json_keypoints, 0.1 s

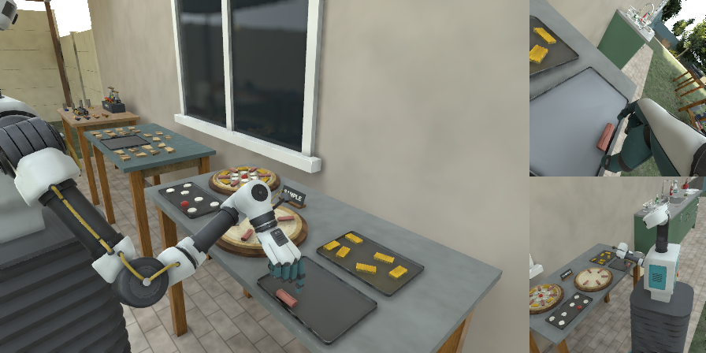R 392 -517 63, -1 1 -100, -9 -100 -1, 47, tips 15 4 125, 16 89 126, 7 44 74, -10 40 66, -22 39 59. Base. Camera -121 -905 585, 70 62 -36, 67 -75 0
{"arm": {"points": [393.8, -517.7, 183.3, 395.1, -483.5, 63.5, 389.4, -550.4, 63.1], "thumb": [15.3, 4.3, 124.7], "index": [15.6, 89.0, 125.9], "middle": [6.5, 44.0, 74.2], "ring": [-10.2, 39.9, 65.9], "little": [-21.5, 39.0, 59.4]}, "base": [0.0, 0.0, 0.000]}

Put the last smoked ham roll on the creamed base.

{"arm": {"points": [388.6, -524.9, 179.6, 391.9, -491.1, 59.7, 384.4, -558.1, 59.5], "thumb": [15.3, 4.0, 124.5], "index": [15.6, 89.2, 125.9], "middle": [6.5, 44.0, 74.3], "ring": [-10.3, 39.8, 65.9], "little": [-21.2, 39.0, 59.4]}, "base": [0.0, 0.2, 0.000]}
